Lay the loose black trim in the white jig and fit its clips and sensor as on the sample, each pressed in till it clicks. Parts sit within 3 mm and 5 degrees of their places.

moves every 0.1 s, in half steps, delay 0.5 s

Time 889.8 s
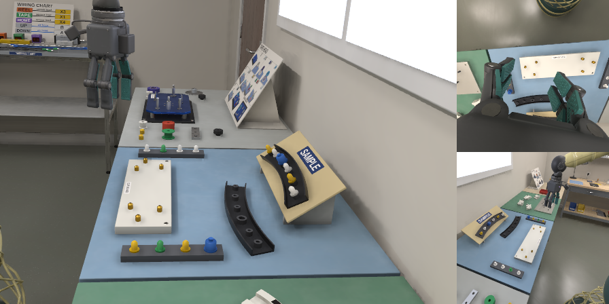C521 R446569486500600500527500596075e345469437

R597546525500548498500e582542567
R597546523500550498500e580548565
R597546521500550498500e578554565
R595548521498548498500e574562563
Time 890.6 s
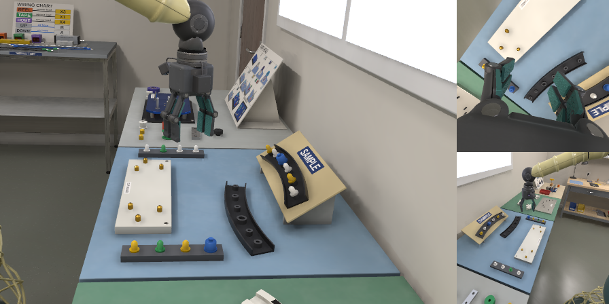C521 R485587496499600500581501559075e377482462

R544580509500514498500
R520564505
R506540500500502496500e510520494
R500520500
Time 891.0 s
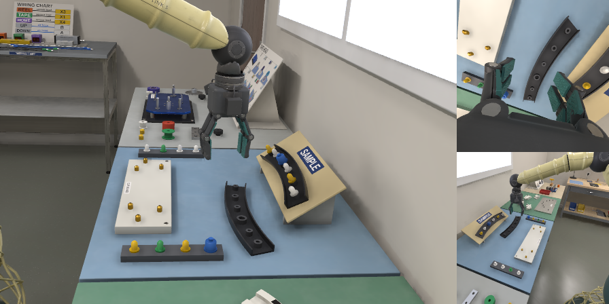C521 R507602501499600500597501524075e397502479

R498510500
R500504500
hold
hold
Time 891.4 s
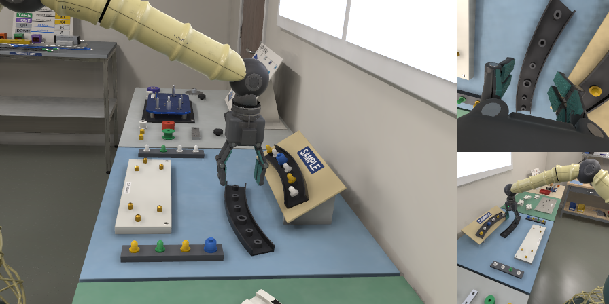C521 R513616502499600500598501517075e404513481

R500502498
R500516488
R501532480
R501552476
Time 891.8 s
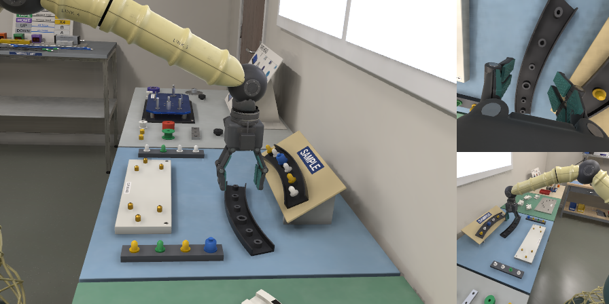C521 R513617502500600500598500517075e404513481

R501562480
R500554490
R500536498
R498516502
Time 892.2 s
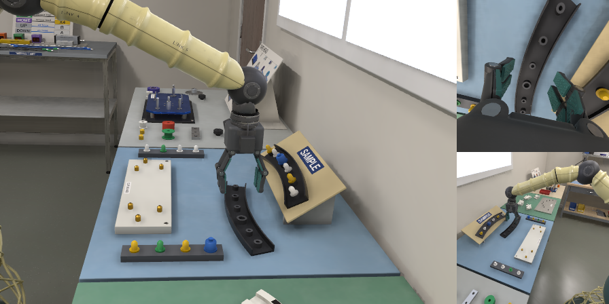C521 R513621500500600500598500517075e405515480

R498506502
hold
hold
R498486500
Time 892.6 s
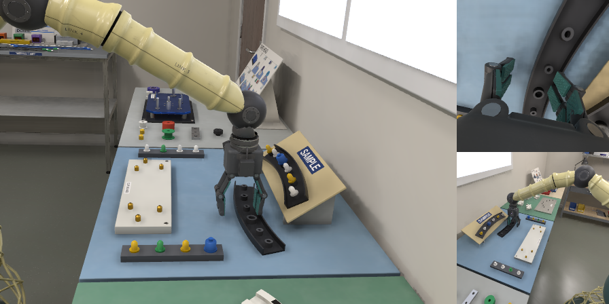C521 R513632497500600500599500517075e407520479

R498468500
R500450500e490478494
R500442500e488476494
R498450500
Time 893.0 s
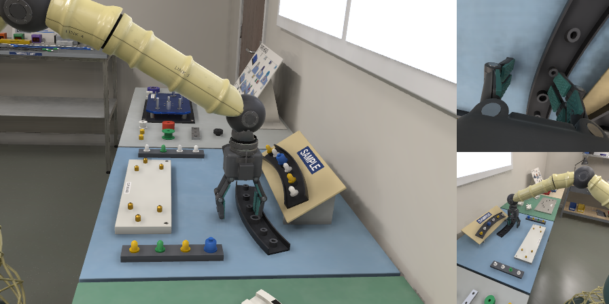C521 R513633497500600500599500517075e407521479

R498466502
R500482502
R502490500
hold
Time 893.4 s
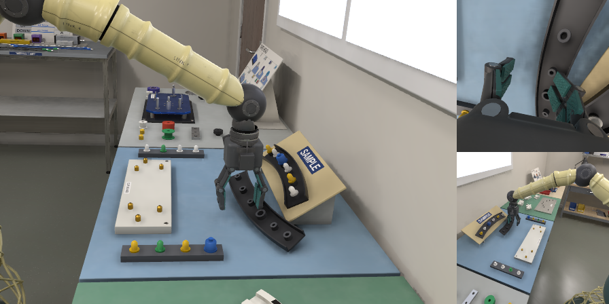C521 R513624497500600500598500517075e405516478

hold
hold
hold
R512500512500502500489
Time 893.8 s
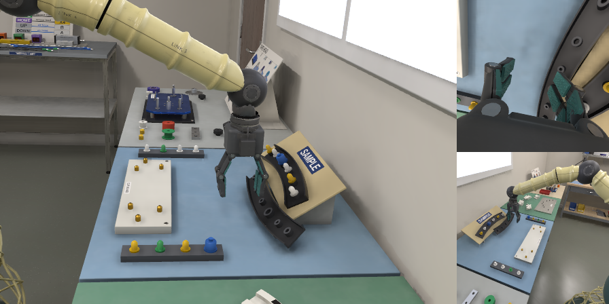C521 R513619497500600500598500517075e404514478

R525502525
R539512541500502500500
R545520546500504500500
R533526535
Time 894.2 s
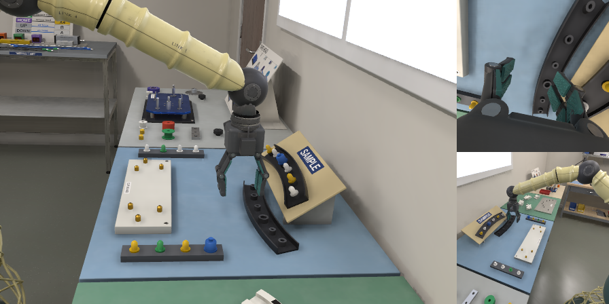C521 R513619497500600500598500517075e404514478

R517528517
R504520504
R500510498
R500504500
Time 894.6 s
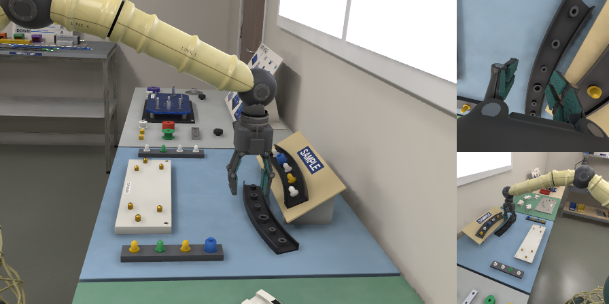C521 R521621505500600500599500515064e409523486

R500502500
hold
hold
R500500500
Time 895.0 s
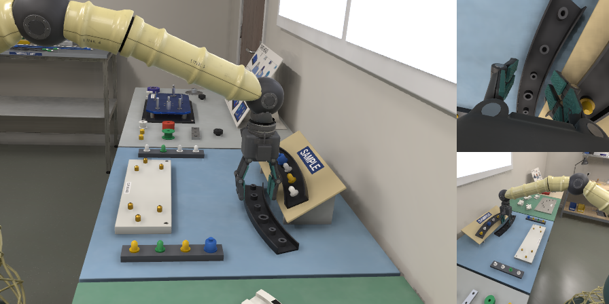C521 R523625507500600500599500515064e411528488

R502504500
R502508500
R502510500
R502510500
R500510500
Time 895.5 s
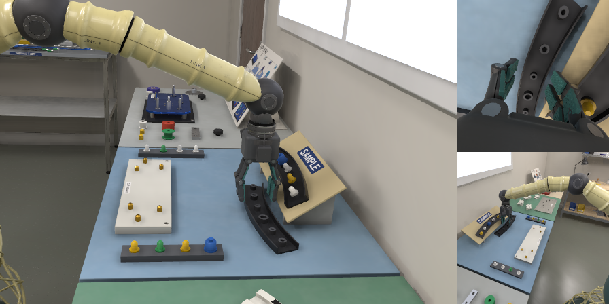C521 R523626507500600500599500515064e411528488

R500510500
R500510500
R500510502
R500510502
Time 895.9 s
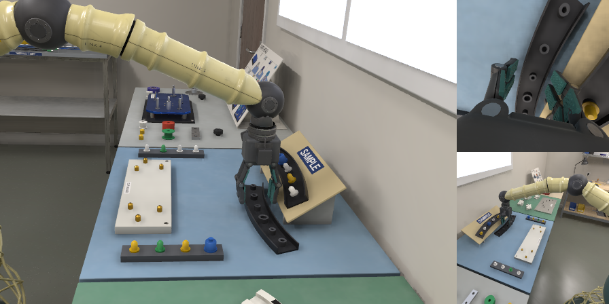C521 R524628507500600500599500515064e411530488

R500510500
R500500500
hold
hold
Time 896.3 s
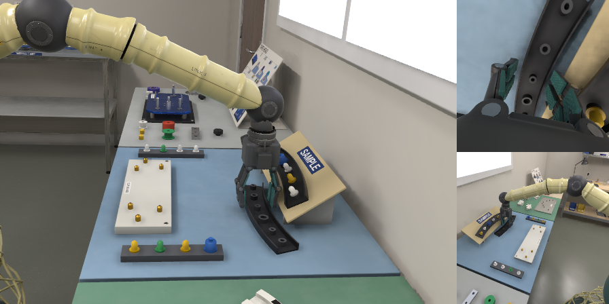C521 R524630507500600500599500515064e412531488

R498500500
hold
hold
R496500500
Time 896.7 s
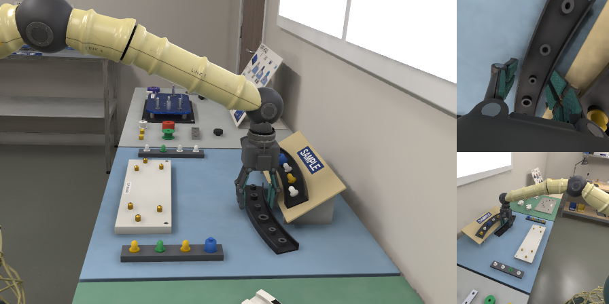C521 R524631507500600500599500515064e412532488

R494504500500502502500
R494508500
R496512500
R498508500
R498504500
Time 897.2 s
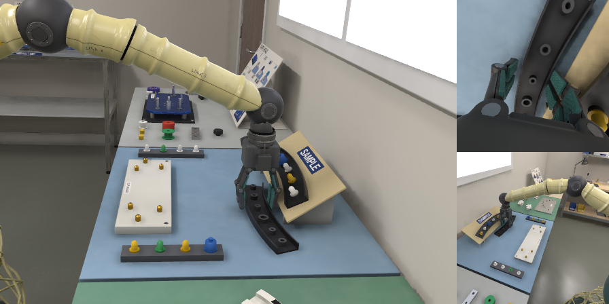C521 R524631507500600500599500515064e412532488

hold
R500502500
hold
hold
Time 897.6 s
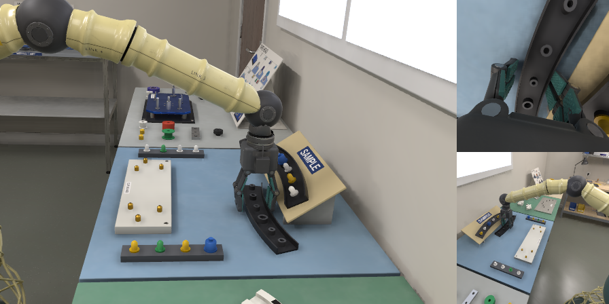C521 R523633506499600500599501514064e412532488

R500498500500500500481
hold
hold
hold
R496500500
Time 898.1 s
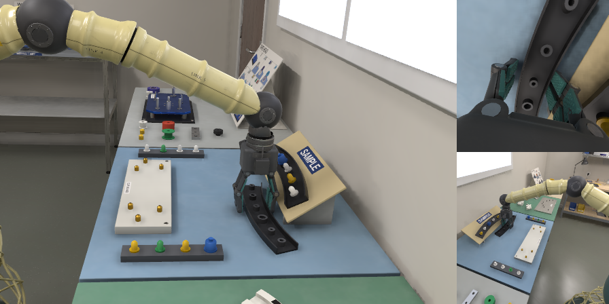C521 R523633506499600500599501514064e412532488

R480496497
R464484497
R466448495
R478414497
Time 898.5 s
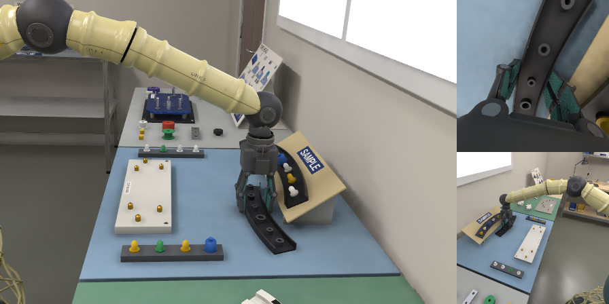C521 R523633506499600500599501514054e412532488

R486396502
R486394504500498500500e472442495
R472412505500486500500e468440487
R458438505500472502500e467442481
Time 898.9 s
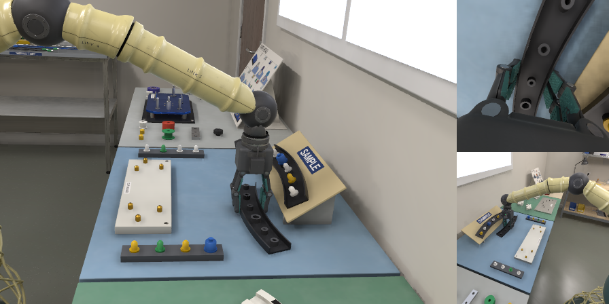C521 R519632506499600500599501514054e410526487

R460464505500454502500e473458473
R468484503500436502500e481476467
R472494503500428502500e487488464
R474494503500428500500e487490462
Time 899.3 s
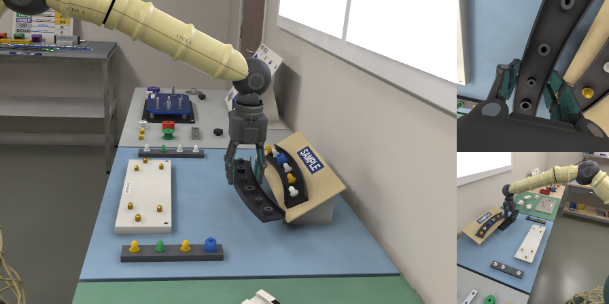C521 R514609506500600500599500516054e401508484

R472494503500430500500e487492462
R472496503500430502500e489494462
R472498503500428502500e489496462
R472500503500430500500e489498460
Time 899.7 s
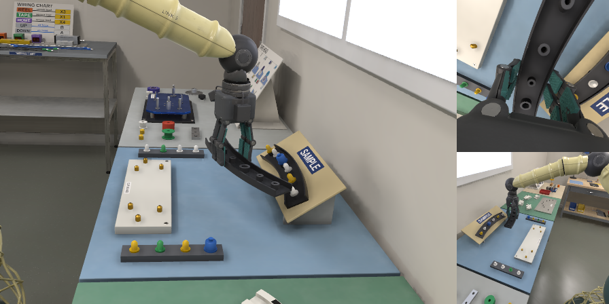C521 R506603507500600500588500547054e397502480

R472500505500430500500e489500460
R472498503500428500500e491502460
R472502503500428502500e491506460
R472504503500430502500e491508462
